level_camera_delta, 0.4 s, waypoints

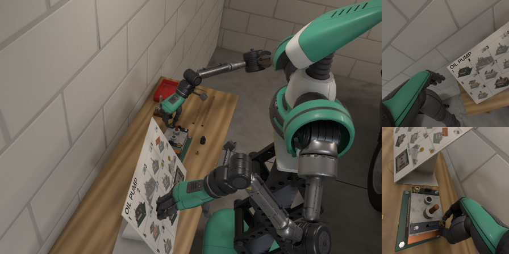R 26 1048 1173, 1 100 0, -78 0 -62, 5, tips 15 33 123, 16 61 124, 7 44 68, -10 40 61, -21 39 55. L 68 790 554, 0 100 0, 100 0 -9, 96, tips 15 12 123, 21 -106 124, 4 -106 125, -13 -107 122, -28 -104 102. Base. Camera 1132, 7 67 74, 99 -11 0

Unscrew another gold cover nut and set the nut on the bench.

R500500500500514501495t502516495i502486495m500499501r500500500l500500501 L500500499500500500500 B500500500
